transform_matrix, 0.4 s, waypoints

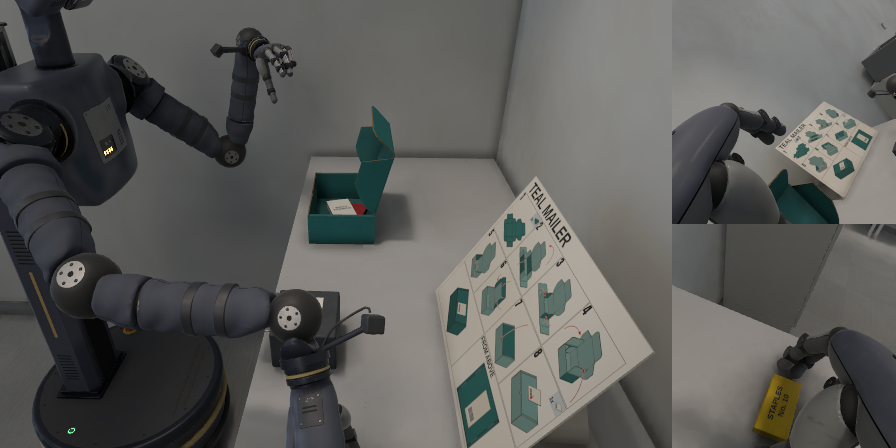R 662 -612 767, 34 -1 -94, -3 -100 0, 71, tips 15 4 125, 24 89 126, 7 90 125, -10 40 66, -22 39 59. L 481 152 1079, 37 -60 -71, -37 60 -71, 96, tips 15 10 123, 23 -104 125, 6 -104 126, -10 -40 66, -21 -40 59. Base. Camera 664 -998 1380, -4 86 -51, 100 4 -1
right matrix: 0.939 -0.033 0.342 0.662 -0.030 -0.999 -0.014 -0.612 0.343 0.003 -0.939 0.767; gripper: 0.071; thumb: 0.015 0.004 0.125; index: 0.024 0.089 0.126; middle: 0.007 0.090 0.125; ring: -0.010 0.040 0.066; little: -0.022 0.039 0.059
left matrix: -0.849 -0.374 0.374 0.481 -0.528 0.602 -0.599 0.152 -0.001 -0.706 -0.708 1.079; gripper: 0.096; thumb: 0.015 0.010 0.123; index: 0.023 -0.104 0.125; middle: 0.006 -0.104 0.126; ring: -0.010 -0.040 0.066; little: -0.021 -0.040 0.059
base: 0.000 0.000 0.000

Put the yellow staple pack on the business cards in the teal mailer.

right matrix: 0.939 -0.032 0.342 0.662 -0.030 -0.999 -0.011 -0.612 0.342 0.000 -0.940 0.766; gripper: 0.060; thumb: 0.015 0.010 0.125; index: 0.024 0.083 0.126; middle: 0.007 0.083 0.125; little: -0.021 0.039 0.059
left matrix: -0.849 -0.374 0.373 0.481 -0.528 0.602 -0.599 0.152 -0.001 -0.706 -0.709 1.079
